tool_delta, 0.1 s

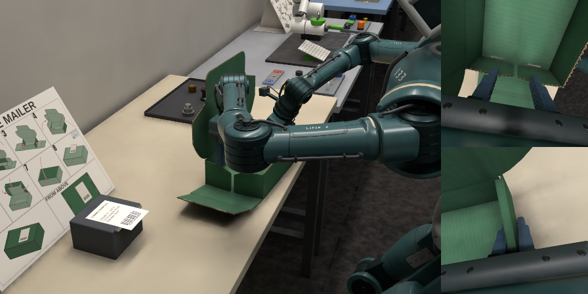R 120 727 1420, -42 88 23, 46 -1 89, 12. L 26 670 1192, -1 100 2, 88 1 -47, 55. Base. Camera 752, 0 46 89, 100 1 0

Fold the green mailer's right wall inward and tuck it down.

R491505519497499499500 L499500513498499500501 B500500500
